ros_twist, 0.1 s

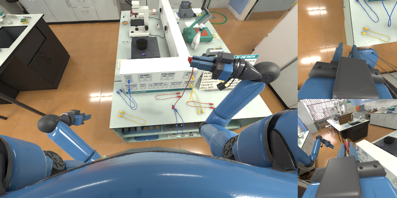R 423 -206 1371, 42 90 -9, 91 -42 0, 14. L 377 359 1027, 47 -14 -87, -29 -96 0, 30. Base. Camera 97 -5 1670, 50 -4 -87, -8 -100 0

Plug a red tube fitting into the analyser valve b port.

right_twist: {linear: {x: 0.000, y: 0.000, z: 0.000}, angular: {x: 0.00, y: 0.00, z: 0.00}}
right_gripper: {position: 0.000}
left_twist: {linear: {x: 0.000, y: 0.000, z: 0.000}, angular: {x: 0.00, y: 0.00, z: 0.00}}
left_gripper: {position: 0.030}
cmd_vel: {linear: {x: 0.000, y: 0.000}, angular: {z: 0.00}}
